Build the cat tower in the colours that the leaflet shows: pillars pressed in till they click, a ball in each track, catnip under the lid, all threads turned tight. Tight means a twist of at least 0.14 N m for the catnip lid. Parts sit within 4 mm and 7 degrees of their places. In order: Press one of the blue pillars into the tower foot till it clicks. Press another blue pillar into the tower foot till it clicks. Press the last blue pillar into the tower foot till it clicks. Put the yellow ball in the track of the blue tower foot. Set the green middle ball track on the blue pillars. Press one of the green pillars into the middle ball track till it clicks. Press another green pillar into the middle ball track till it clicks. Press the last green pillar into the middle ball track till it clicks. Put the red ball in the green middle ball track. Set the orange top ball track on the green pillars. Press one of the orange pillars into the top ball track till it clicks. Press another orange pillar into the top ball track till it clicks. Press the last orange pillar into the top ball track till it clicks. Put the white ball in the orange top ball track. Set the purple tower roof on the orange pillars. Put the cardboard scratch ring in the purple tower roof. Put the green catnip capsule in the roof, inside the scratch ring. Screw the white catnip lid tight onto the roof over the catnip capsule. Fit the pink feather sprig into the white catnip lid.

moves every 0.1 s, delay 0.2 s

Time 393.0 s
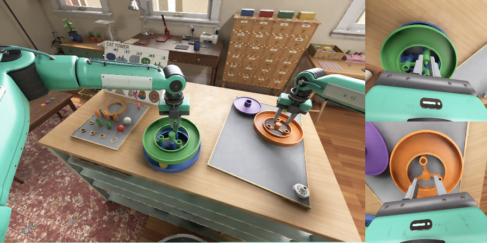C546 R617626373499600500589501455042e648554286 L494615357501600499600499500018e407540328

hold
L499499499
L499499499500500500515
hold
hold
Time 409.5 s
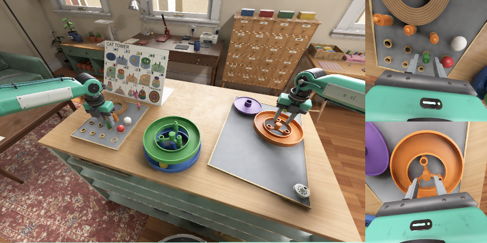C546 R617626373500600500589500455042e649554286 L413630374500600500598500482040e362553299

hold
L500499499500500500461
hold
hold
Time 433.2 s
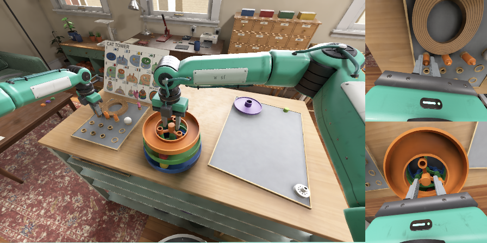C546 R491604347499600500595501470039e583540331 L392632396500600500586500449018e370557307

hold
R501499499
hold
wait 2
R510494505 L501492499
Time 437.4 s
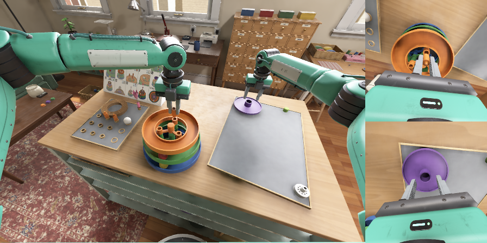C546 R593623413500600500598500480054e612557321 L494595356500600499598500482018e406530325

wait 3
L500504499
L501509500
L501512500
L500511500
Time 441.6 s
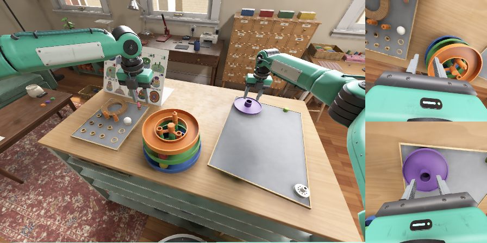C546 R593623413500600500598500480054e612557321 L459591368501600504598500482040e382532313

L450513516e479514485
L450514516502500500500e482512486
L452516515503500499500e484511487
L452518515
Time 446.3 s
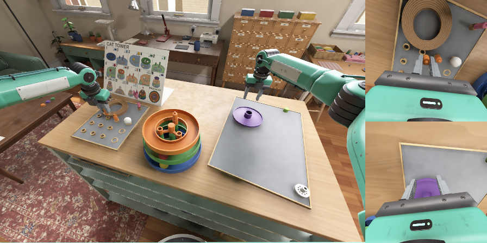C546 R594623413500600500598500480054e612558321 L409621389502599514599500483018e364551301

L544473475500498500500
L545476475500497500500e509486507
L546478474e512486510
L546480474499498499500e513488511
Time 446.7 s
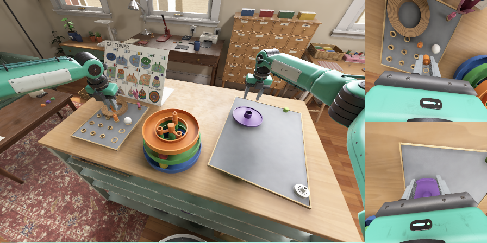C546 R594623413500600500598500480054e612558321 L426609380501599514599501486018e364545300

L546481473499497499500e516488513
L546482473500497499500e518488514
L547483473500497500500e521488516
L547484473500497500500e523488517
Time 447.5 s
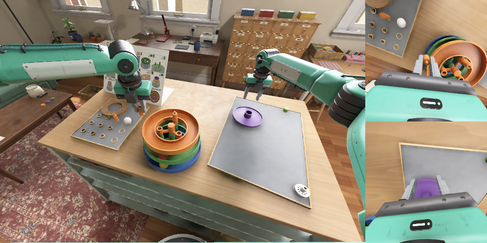C546 R593623413500600500598500480054e612558321 L464595358500599514600501494018e378533310

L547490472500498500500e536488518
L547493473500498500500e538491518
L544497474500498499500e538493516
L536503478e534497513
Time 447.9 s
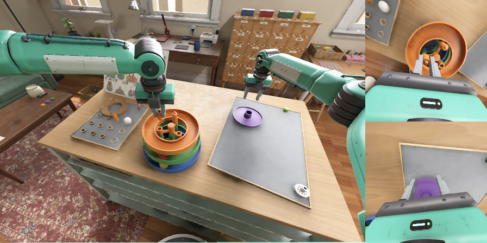C546 R593623413500600500598500480054e612558321 L484591346499599514600501497018e392527317

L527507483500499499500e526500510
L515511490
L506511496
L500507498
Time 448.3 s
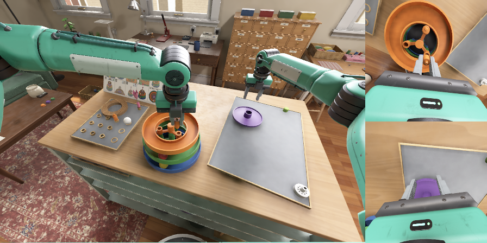C546 R593623413500600500598500480054e611557322 L498592338500599514600501499018e405524323

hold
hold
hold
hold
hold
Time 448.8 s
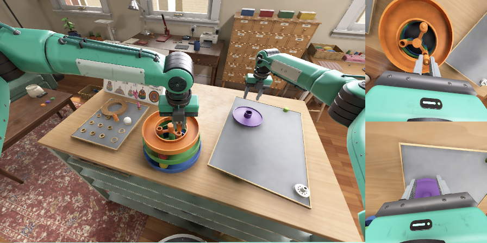C546 R593623413500600500598500480054e612557322 L499595338500599514600500499018e407526324

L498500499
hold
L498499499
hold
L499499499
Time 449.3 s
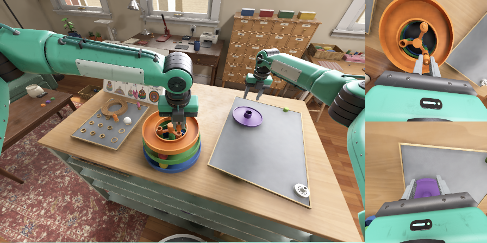C546 R593623413500600500598500480054e612557321 L498595338500599514600500499018e407526324

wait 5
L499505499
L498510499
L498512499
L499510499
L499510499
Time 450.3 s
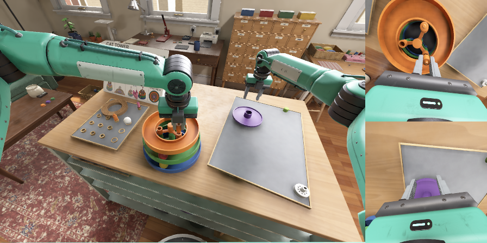C546 R593623413500600500598500480054e612557322 L498597338500599514600500499018e406527324

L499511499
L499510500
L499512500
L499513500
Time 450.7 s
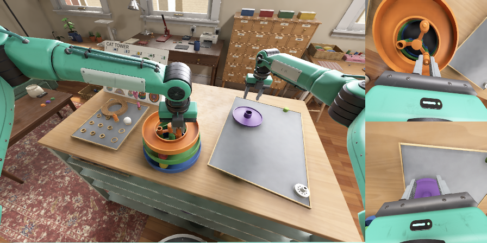C546 R593623413500600500598500480054e612557322 L498601338500599514600500499018e407529325

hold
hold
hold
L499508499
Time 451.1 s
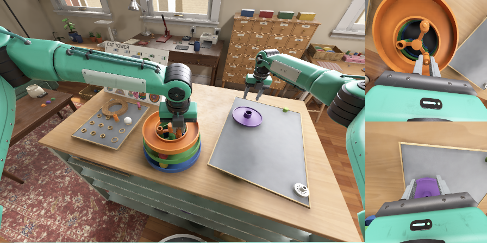C545 R593623414500600500598500480054e611558323 L498602339500599514600500499018e407530326

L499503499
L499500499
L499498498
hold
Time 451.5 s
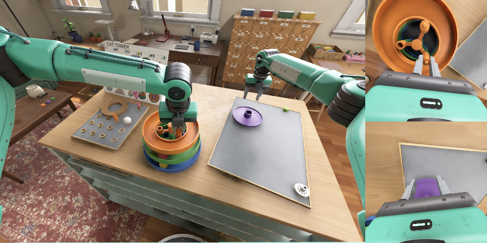C546 R593623414500600500598500480054e611558322 L498601338500599514600500499018e407530325

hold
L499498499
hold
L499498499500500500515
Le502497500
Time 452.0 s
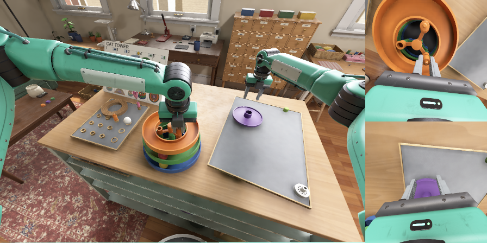C546 R593623413500600500598500480054e612557321 L498601338500599514600500499018e406530325

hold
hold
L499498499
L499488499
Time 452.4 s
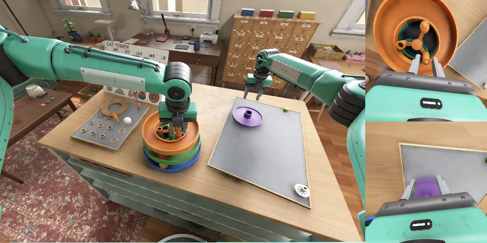C546 R593623413500600500598500480054e612558321 L498601338500599513600500499033e407529325

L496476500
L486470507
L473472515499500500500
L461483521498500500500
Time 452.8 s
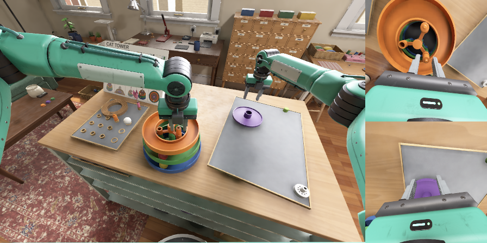C546 R593623413500600500598500480054e612558321 L498596338500599513600500499033e406527324

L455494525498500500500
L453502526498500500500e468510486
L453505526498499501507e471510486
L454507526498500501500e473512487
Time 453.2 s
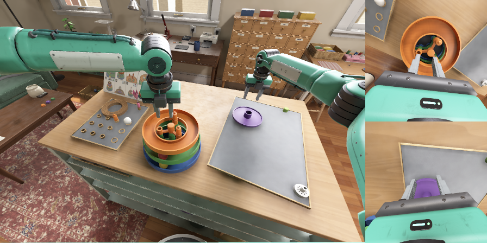C546 R593623413500600500598500480054e612558322 L484589347500599512600500499033e393527318

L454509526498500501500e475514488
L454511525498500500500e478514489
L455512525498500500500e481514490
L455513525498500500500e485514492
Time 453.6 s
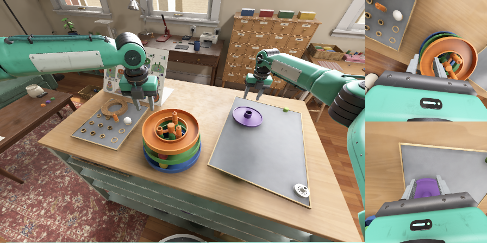C546 R593623413500600500598500480054e612557321 L465592358500600508600500499040e381531312

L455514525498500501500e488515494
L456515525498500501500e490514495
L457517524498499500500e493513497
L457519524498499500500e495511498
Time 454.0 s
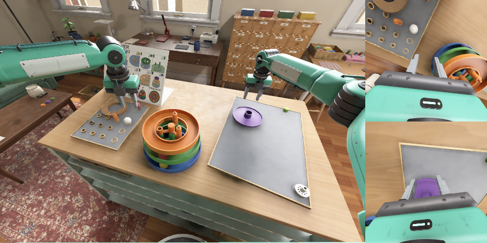C546 R594623413500600500598500480054e612558321 L446598369500600505600500499040e374537308

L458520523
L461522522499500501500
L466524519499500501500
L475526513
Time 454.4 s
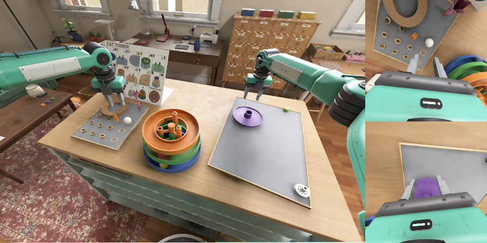C546 R594623413500600500598500480054e612557321 L429606380500600502600500500040e370542306

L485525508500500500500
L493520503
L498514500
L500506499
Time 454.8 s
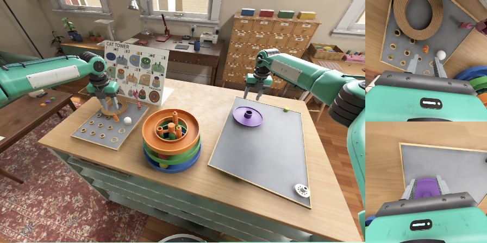C546 R594623413500600500598500480054e612557321 L418616387500600500600500500040e370548307

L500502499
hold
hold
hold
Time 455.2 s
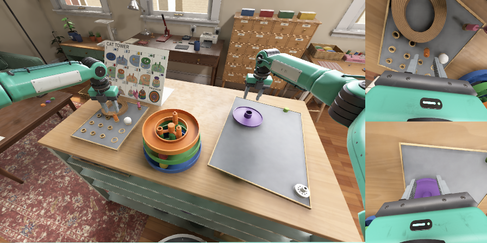C546 R594623413500600500598500480054e612557321 L417621387500600500600500500040e370550307

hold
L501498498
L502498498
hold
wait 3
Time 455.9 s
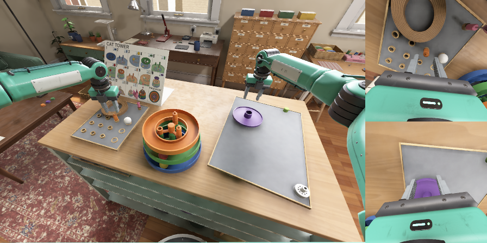C546 R594623413500600500598500480054e612557321 L418620387500600500600500500040e370550307

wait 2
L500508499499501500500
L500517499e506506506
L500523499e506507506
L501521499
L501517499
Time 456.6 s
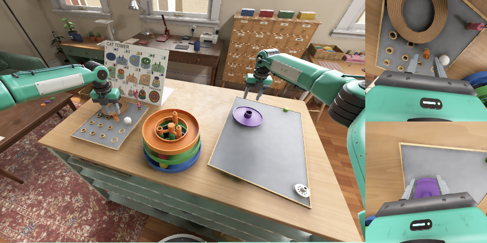C546 R594623413500600500598500480054e612557321 L418625387500600499600500499040e371551308

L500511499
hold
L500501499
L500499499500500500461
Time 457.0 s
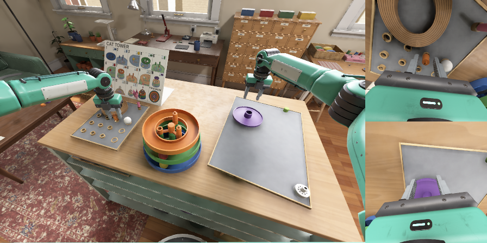C546 R594623413500600500598500480054e612557321 L418632387500600499600500499040e372553309

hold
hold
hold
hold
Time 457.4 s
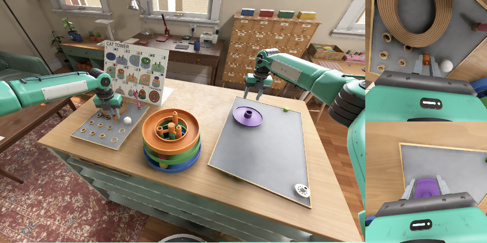C546 R594623413500600500598500480054e612557321 L418632387500600499600500499018e372554309

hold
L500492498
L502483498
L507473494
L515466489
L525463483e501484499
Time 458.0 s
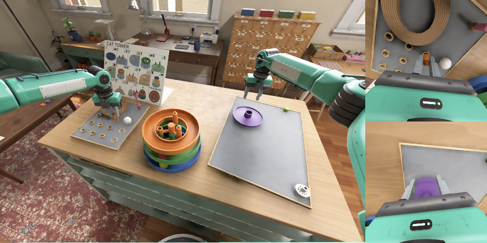C546 R594623413500600500598500480054e612557321 L418627387500600499600500499018e371552308

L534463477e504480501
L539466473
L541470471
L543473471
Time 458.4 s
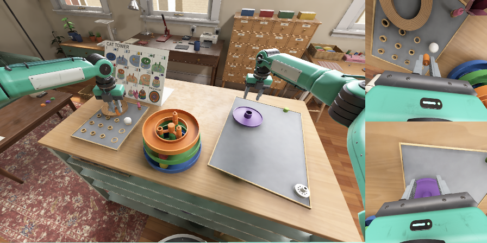C546 R594623413500600500598500480054e612557321 L429613379500600500600500499018e371546307

L543475470
L544476470e515484509
L545478469
L545480468
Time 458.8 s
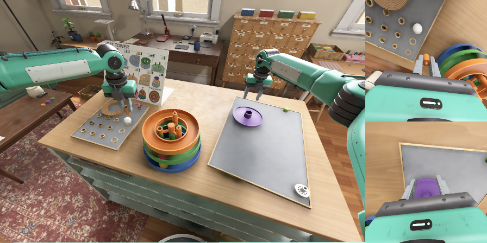C546 R594623413500600500598500480054e612557321 L446602367499600499600501499018e373540308

L545482468
L544484469e523487513
L543487470e525487513
L537493474500500499500e523492512
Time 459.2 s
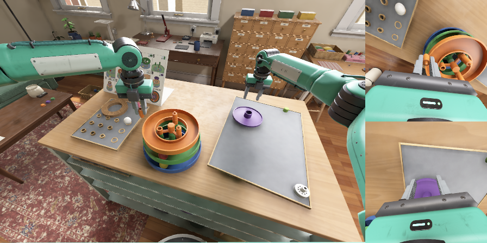C546 R594623413500600500598500480054e612557321 L465594354499600499600501499018e381534313

L529500479e519498511
L517507487e512502508
L507510494
L501507497
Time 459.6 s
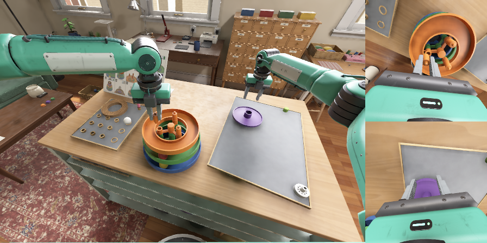C546 R593623413500600500598500480054e612558322 L479593344499600499600501499018e390529317

hold
hold
hold
hold
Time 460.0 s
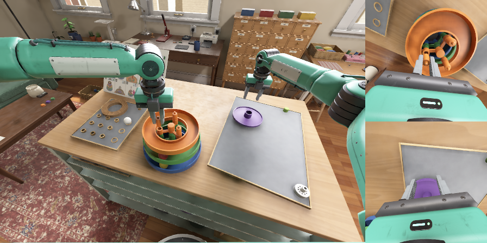C546 R593623413500600500598500480054e612558321 L480595343500600499600500499018e391530318

hold
L498500500
hold
hold
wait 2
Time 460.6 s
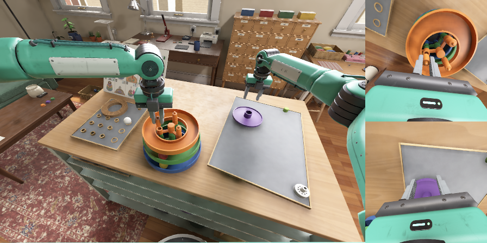C546 R593623413500600500598500480054e612558321 L480595344500600499600500499018e391530318

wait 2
L500505498
L500510498
L500512499
L500510499
L500510499
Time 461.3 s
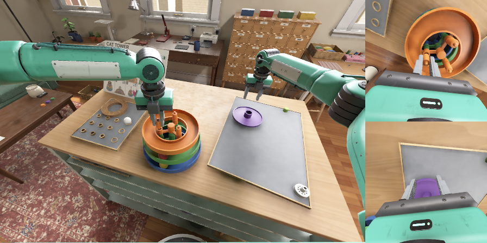C546 R593623413500600500598500480054e612558322 L480598344500600499600500499018e391532319

L500511499
L500511499
L499513498
hold
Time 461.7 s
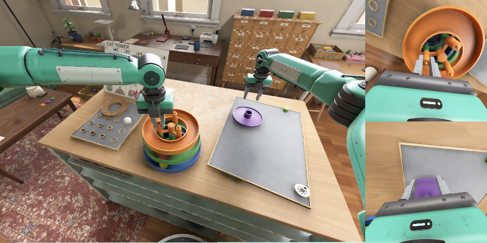C546 R593623413500600500598500480054e612558322 L480601344500600499600500499018e391534320

L499513499
hold
hold
L500515499
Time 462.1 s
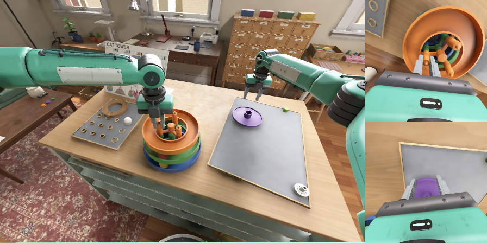C545 R593623414500600500598500480054e611558323 L480602344500600499600500499018e391534320

L500518499
hold
hold
hold
L500510498
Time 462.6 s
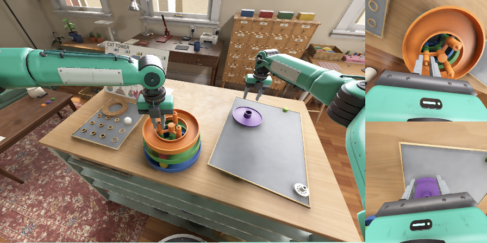C545 R594623414500600501598500480054e611558323 L480602345500600500600500499018e391535321

L500505498
L500501498
L500498498
hold
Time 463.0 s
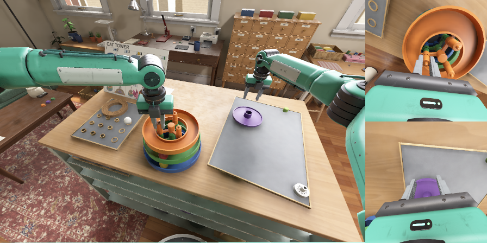C546 R593623414500600500598500480054e611558322 L480602344500600499600500499018e391534320

hold
hold
hold
hold
hold
